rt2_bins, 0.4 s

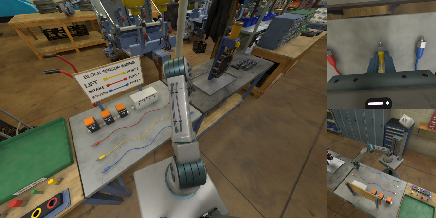R 531 -268 14, 0 -1 -100, -96 -28 0, 13. Base. Camera -3 122 708, 62 -24 -75, -36 -93 0

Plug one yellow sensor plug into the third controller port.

0 128 128 142 128 128 129 255 128 128 128
